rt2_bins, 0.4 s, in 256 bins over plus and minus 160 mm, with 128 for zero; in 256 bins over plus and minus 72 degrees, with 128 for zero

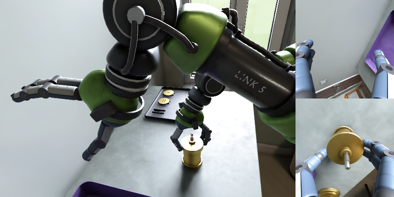R 525 18 95, -5 -4 -100, -80 -59 6, 69, tips 0 -43 144, 12 44 146, -12 43 146. L 682 342 406, 87 18 -46, -45 -9 -89, 126, tips 0 75 145, 12 -74 147, -12 -74 147. Base. Camera 429 525 598, 37 -78 -51, -93 -36 -12

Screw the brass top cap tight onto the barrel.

0 129 126 144 128 128 128 86 128 119 128 128 136 127 128 135 127 128 128 128 128 128 128 0 128 128 128 128 128 128 128 128 128 128 128 128
